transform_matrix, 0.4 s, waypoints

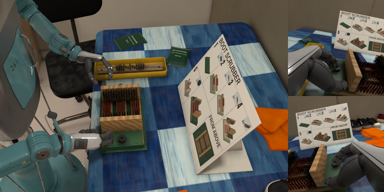R 371 -135 842, 30 72 -62, 93 -36 3, 44, tips 15 18 125, 24 77 126, 6 77 126. L 372 132 843, 31 -72 -62, -93 -37 -4, 41, tips 15 -19 125, 24 -74 125, 6 -75 125. Base. Camera 488 -765 1677, 4 69 -73, 100 -7 -2
right matrix: 0.204 0.931 0.303 0.371 0.587 -0.364 0.723 -0.135 0.783 0.031 -0.621 0.842; gripper: 0.044; thumb: 0.015 0.018 0.125; index: 0.024 0.077 0.126; middle: 0.006 0.077 0.126
left matrix: 0.201 -0.929 0.310 0.372 -0.588 -0.367 -0.721 0.132 0.784 -0.038 -0.620 0.843; gripper: 0.041; thumb: 0.015 -0.019 0.125; index: 0.024 -0.074 0.125; middle: 0.006 -0.075 0.125
base: 0.000 0.000 0.000

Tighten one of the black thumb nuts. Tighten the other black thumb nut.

right matrix: 0.201 0.965 0.167 0.395 0.839 -0.257 0.479 -0.137 0.506 0.044 -0.862 0.839; gripper: 0.032; thumb: 0.015 0.023 0.124; index: 0.024 0.072 0.126; middle: 0.006 0.072 0.125
left matrix: 0.200 -0.964 0.174 0.396 -0.841 -0.260 -0.474 0.136 0.502 -0.052 -0.863 0.839; gripper: 0.036; thumb: 0.015 -0.021 0.125; index: 0.024 -0.072 0.125; middle: 0.006 -0.074 0.125
